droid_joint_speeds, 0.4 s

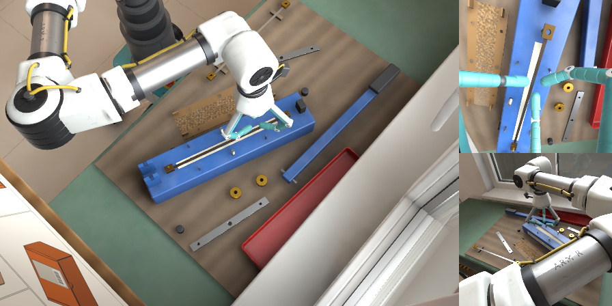R joints 112 53 -97 119 98 -88 110, 563 -210 95, 2 2 -100, 70 -71 0, 20, tips 0 -17 166, 14 7 167, -15 8 166. Torso joints 238. Base. Camera 818 -594 1136, -24 27 -93, 82 57 -5

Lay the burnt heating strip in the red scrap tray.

[-0.06, 0.38, -0.04, 0.20, -0.10, 0.06, -0.61, 0.89, 0.000, 0.002, 0.003, 0.003, 0.003, 0.002, 0.000, 0.000, 0.000, 0.002, 0.000, 0.000, 0.000]
